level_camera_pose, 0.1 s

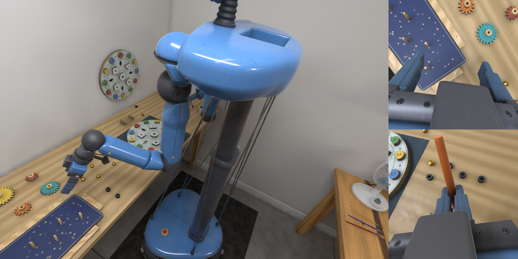R 77 736 1332, -77 64 3, 1 -2 100, 11. L -393 693 487, -50 85 -16, -31 0 95, 94. Base. Camera 880, 9 61 79, 99 -15 0
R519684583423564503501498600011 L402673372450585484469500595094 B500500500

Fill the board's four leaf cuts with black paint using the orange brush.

R507684571426566488482499598000
